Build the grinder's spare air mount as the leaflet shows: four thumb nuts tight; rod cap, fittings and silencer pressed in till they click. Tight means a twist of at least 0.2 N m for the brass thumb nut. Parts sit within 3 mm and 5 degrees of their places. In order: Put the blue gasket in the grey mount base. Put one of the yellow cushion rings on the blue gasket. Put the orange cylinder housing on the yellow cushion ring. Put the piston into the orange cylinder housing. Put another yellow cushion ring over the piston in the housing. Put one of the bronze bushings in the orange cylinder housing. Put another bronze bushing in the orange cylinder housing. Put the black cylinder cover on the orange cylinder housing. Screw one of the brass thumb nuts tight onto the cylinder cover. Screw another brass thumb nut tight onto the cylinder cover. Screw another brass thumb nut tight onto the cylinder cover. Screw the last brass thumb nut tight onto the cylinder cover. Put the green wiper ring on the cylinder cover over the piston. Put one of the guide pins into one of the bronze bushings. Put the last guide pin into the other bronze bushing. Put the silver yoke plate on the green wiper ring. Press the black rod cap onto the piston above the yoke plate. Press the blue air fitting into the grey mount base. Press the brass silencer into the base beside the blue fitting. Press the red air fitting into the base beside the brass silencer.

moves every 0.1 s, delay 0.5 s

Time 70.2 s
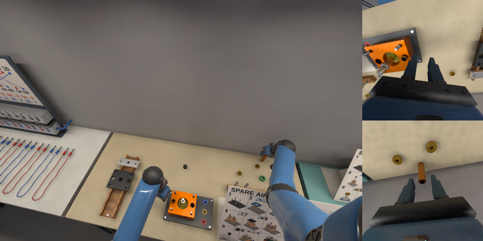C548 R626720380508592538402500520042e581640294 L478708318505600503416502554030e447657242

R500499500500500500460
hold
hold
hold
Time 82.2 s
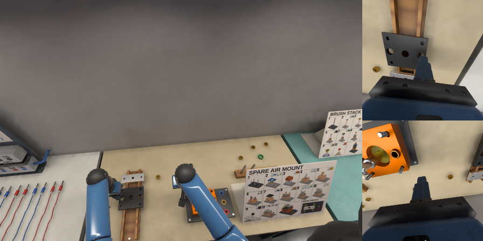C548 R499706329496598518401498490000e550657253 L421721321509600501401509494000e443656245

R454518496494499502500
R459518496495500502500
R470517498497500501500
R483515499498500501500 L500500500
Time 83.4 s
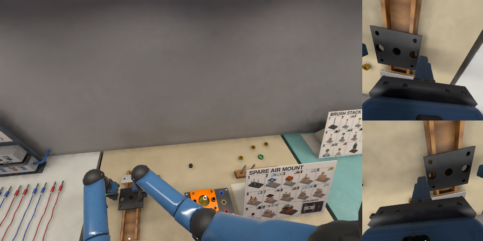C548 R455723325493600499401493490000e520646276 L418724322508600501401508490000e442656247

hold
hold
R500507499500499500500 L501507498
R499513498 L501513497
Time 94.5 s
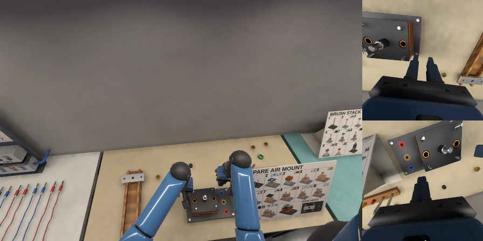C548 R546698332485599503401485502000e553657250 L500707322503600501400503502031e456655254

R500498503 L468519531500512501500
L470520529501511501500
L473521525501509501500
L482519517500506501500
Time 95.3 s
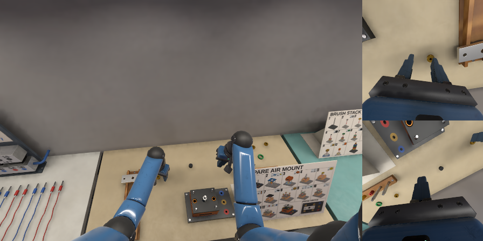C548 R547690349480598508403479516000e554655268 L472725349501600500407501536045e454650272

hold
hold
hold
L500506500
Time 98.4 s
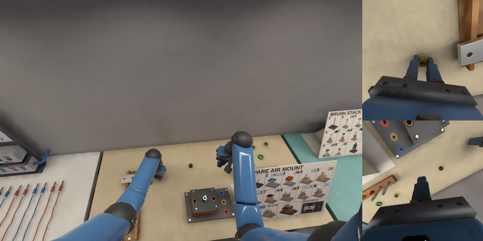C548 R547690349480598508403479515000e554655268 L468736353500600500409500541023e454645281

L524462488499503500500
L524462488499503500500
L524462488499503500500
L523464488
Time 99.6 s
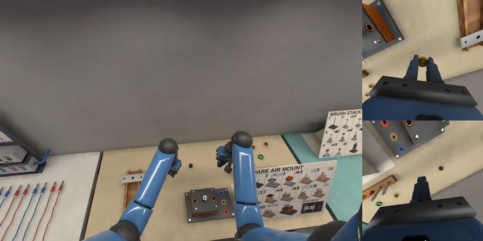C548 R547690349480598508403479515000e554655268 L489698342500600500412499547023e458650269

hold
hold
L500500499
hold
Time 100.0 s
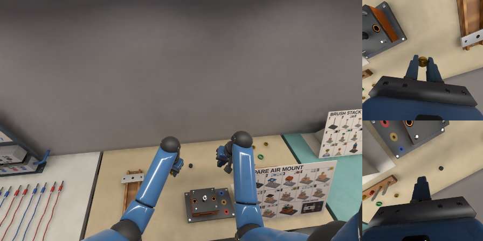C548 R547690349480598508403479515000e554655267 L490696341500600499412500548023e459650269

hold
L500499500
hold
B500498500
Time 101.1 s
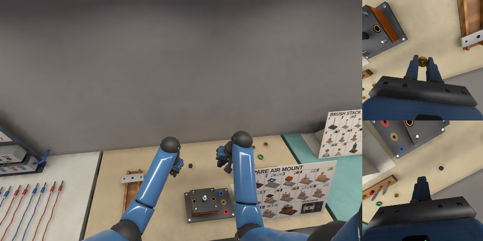C548 R547690349481598508403480515000e554655268 L490696341500600499412500548023e460650269

B490464528
B489461531
B489458534
B488455536
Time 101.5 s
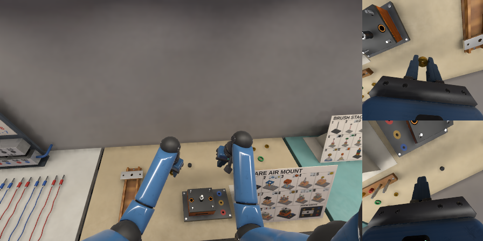C548 R547690349481598508403480515000e554655268 L490696341500600499412500548023e460650269

B487453537
B487451538
B487450539
B486450539
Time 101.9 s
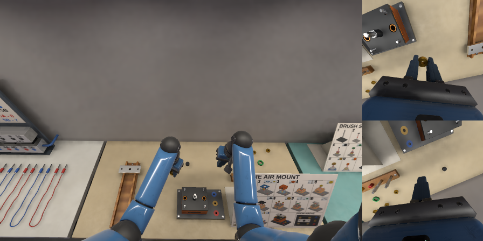C548 R547690349481598508403480515000e554655267 L490696341500600499412500548023e459650269

B486450539
B487450539
B487451539
B487453538
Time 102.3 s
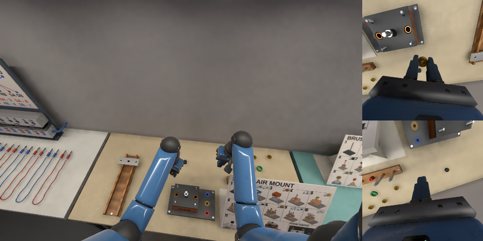C548 R547690349481598508403479515000e554655268 L490696341500600499412500548023e459650269

B488454536
B489457534
B489460532
B489463529
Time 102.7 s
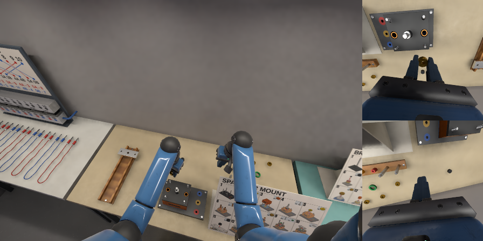C548 R547690349480598508403479515000e554655268 L490696341500600500412500548023e459650269

B490466526
B492471523
B493475520
B494479517
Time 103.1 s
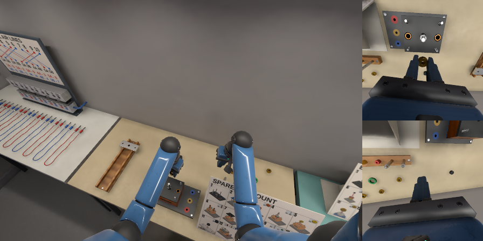C548 R547690349480598508403479515000e553655268 L490696341500600500412500548023e459650269

B495484513
B497489509
B498493505
hold
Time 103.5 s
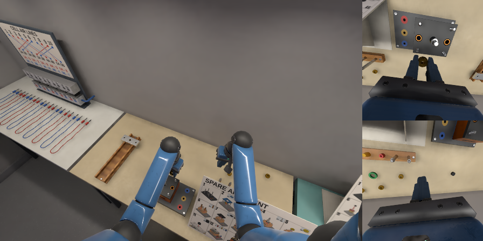C548 R547690349480598508403479515000e553655268 L490696341499600500412500548023e458650269

hold
hold
hold
hold
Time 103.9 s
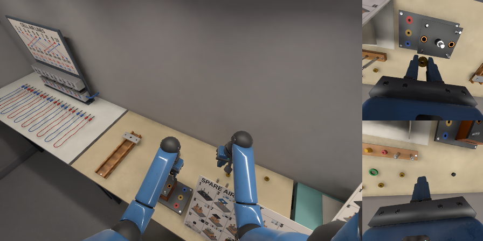C548 R547690349480598508403479515000e553655268 L490696341499600499412500548023e458650269

hold
L501508498
L501517497500501500500
L500520498
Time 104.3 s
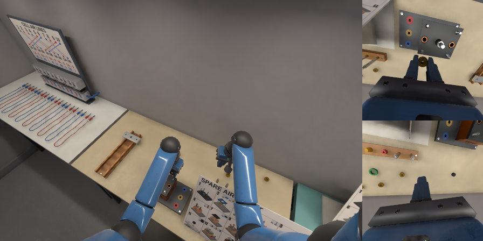C548 R547690349480598508403479515000e554655268 L490696341500600499412500548023e459650269

L500517499501500499500
L500510500
L500503500
hold
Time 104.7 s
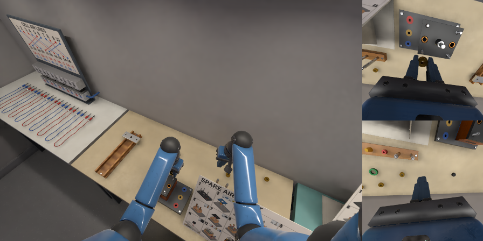C548 R547690349480598508403479515000e553655268 L490698341500600499412500548023e459650269

hold
hold
hold
L499499500
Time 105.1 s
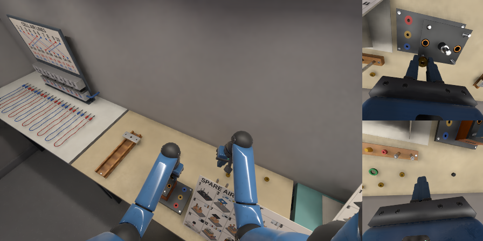C548 R547690349480598508403479515000e554655268 L490705340500600500412500548023e458651267

hold
hold
hold
L500501500
L500503500
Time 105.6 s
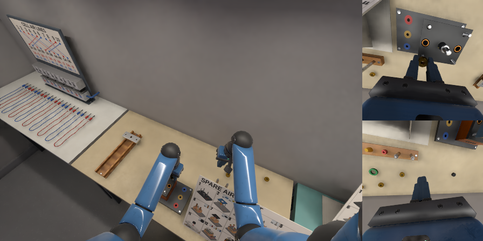C548 R547690349480598508403479515000e554655268 L490705340500600500412500548023e458651267

L500504499
L500505499
L500505500
L500505500
L500505500
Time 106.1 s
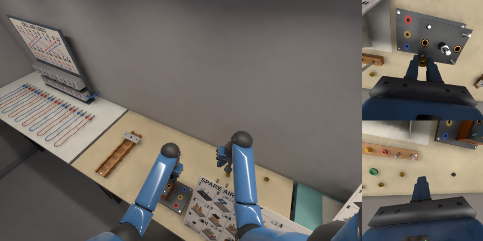C548 R547690349480598508403479515000e554655268 L490705340500600500412500548023e458651267

L500505500
L500505500
L500505500
L500503499
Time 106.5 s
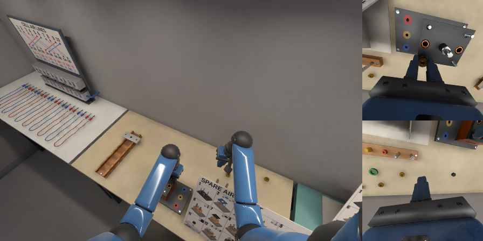C548 R547690349480598508403479515000e554655268 L490708340500600500412500548023e458651267

hold
L500500499
hold
hold
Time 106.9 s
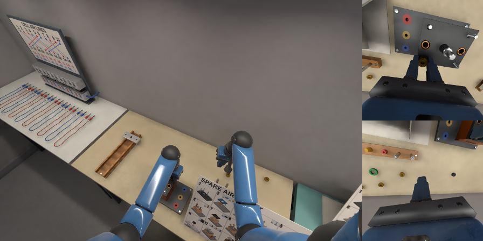C548 R547690349480598508403479515000e554655268 L490710340500600500412500548023e458651267

L500500499500509500500
L500500499500519500500
L500500499500531500500
L500500499500541500500
L500500499500546500500
L499500499500547500500
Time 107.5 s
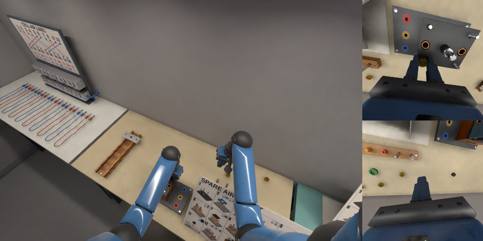C548 R547690349480598508403479515000e554655268 L490711340500600500412500548023e458651267

L499500500500547500500
L499500500500547500500
L499500500500547500500
L499500500500547500500
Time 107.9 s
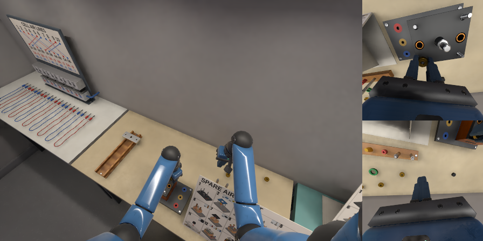C548 R547690349480598508403479515000e554655267 L490711340500600500442500582023e458651267

L500500500500547500500
L500500500500547500500
L500500500500547500500
L500500500500547500500
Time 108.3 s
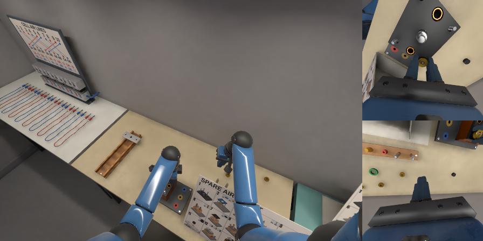C548 R547690349480598508403479515000e554655268 L490711340500600500511500599023e458651267

L500500501500547500500
L500500501500545500514
L500500501500534500510
L500500501500522500500
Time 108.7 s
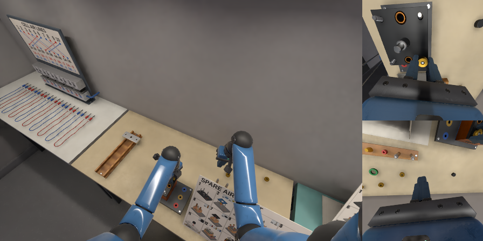C548 R547690349480598508403479515000e554655268 L490711340500600500574500567023e458651267

L500500501500511500500
hold
hold
hold
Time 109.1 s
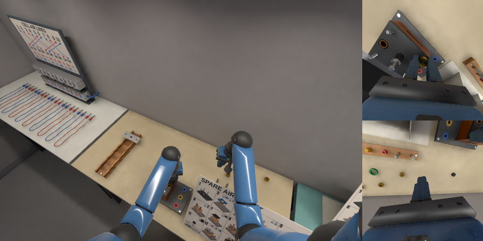C548 R547690349480598508403479515000e554655268 L490711340500600500600500503023e458651267

L500500499
hold
hold
hold
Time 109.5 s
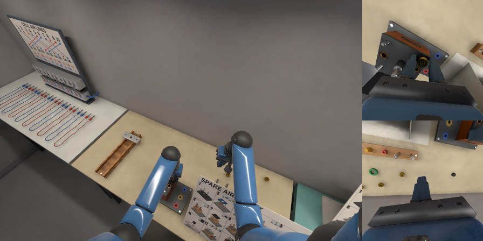C548 R547690349480598508403479515000e554655268 L490711340500600500598500482033e458651267

L500500500500492500500
L500500500500481500500
L500499500500467500500
L500499500500455500500
L500500500500450500500
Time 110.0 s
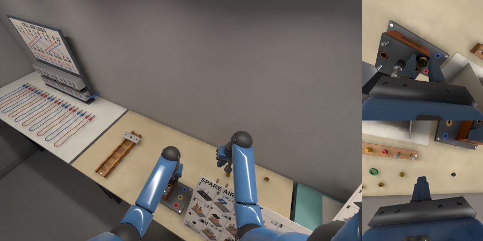C548 R547690349480598508403479515000e554655268 L490711340500600500598500483033e458651267

L500500500500449500500
L500500500500449500500
L500500499500448500500
L500500499500448500500
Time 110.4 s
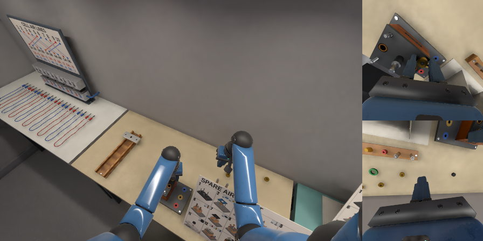C548 R547690349480598508403479515000e554655268 L490711340500600500599500512033e458651267

L500499500500449501500
L500499500500449501500
L500500500500449500500
L500500500500449500500
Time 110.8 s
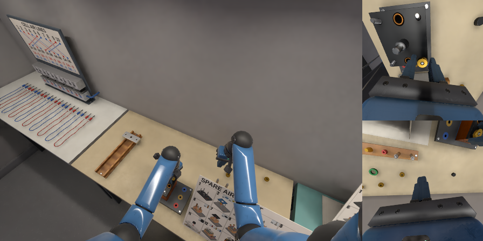C548 R547690349480598508403479515000e554655268 L490711341500600500563500578033e458651267

L500500500500449500500
L500500499500449500500
L500500499500449500500
L500499500500448500500
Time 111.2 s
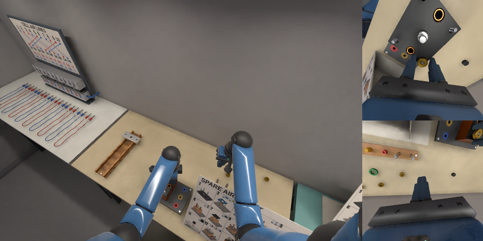C548 R547690349480598508403479515000e554655268 L490711340499600500489500599033e458651267

L500499500500448500500
L500500500500449500500
L500500500500449500500
L500500500500449500500
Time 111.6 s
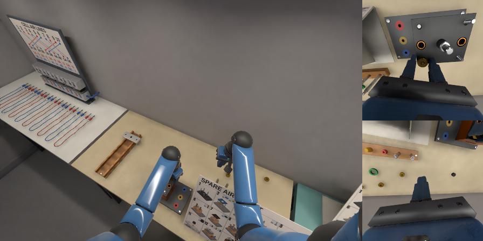C548 R547690349480598508403479515000e554655268 L490711340500600500422500562033e458651267

L500499500500449500500
L500499500500448500500
L500500500500448500500
L500500500500449500500
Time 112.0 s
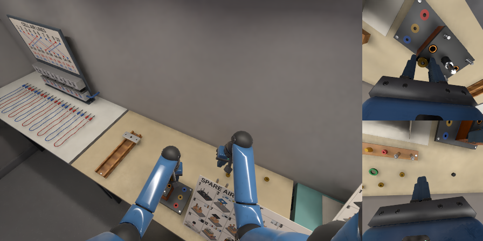C548 R547690349480598508403479515000e554655268 L490711340500600500401500488033e458651267

L500500499500449500500
L500500499500449500500
L500500500500449500500
L500499500500449501500
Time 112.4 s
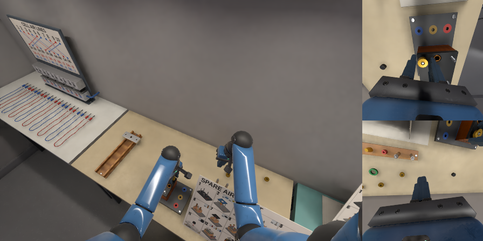C548 R547690349480598508403479515000e554655268 L490711340500600500439500421033e458651267

L500499500500451501483
L500500500500463500500
L500500500500479500500
L500500500500498500500
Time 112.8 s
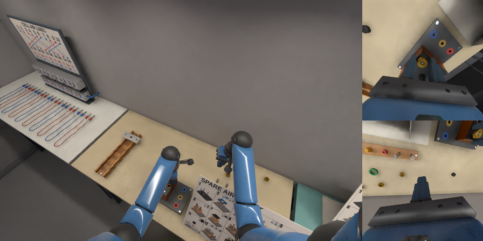C548 R547690349480598508403479515000e554655268 L490711340501600500512500401033e458651267

L500500500500515500500
L500500500500532500500
L500500500500545500500
L500500500500550499500
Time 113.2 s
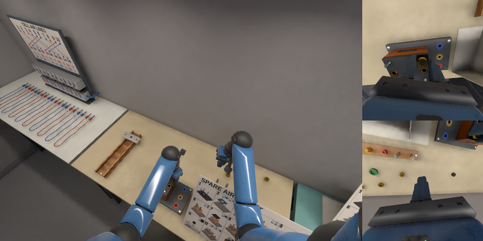C548 R547690349480598508403479515000e554655268 L490711340500600500573500432033e458651267

L500500500500551499490
L500500500500552500500
L500500500500552500500
L500500500500551500500
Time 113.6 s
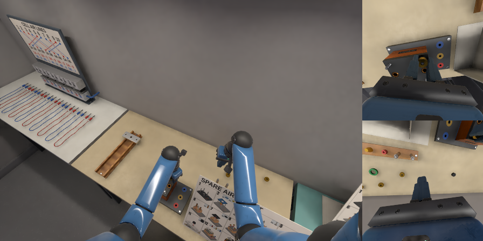C548 R547690349480598508403479515000e554655268 L490711341500600500559500419024e458651267

L500500500500551500500
L500500500500552500500
L500500500500552500500
L500500500500551499500
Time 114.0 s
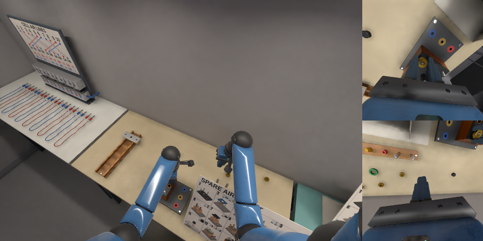C548 R547690349480598508403479515000e554655268 L490711340500600500484500401024e458651267

L500500500500551500500
L500500500500551500500
L500500500500551500500
L500500500500552500500
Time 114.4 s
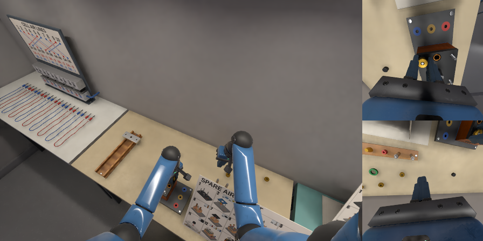C548 R547690349480598508403479515000e554655268 L490711340500600500419500441023e458651267

L500500500500552500500
L500500500500551500500
L500500500499551500500
L500500500500551500500
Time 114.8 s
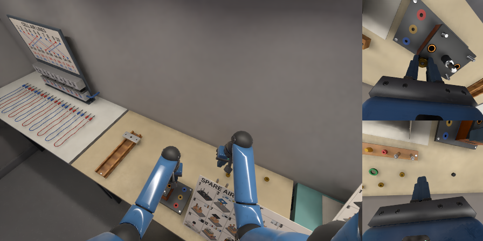C548 R547690349480598508403479515000e554655268 L490711340500600500401500516023e458651267

L501500500500552500500
L501500500499552500500
L501500500500551500500
L501500500500551500500
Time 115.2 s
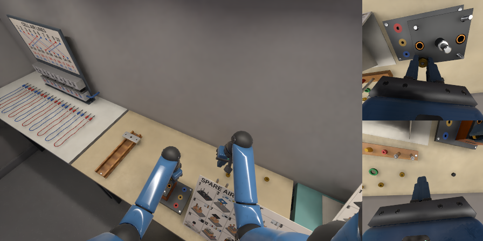C548 R547690349480598508403479515000e554655268 L490711340500600500442500581023e458651267

L501500500499552500500
L500500500500552500500
L500500500500551500500
L500500500500551500500
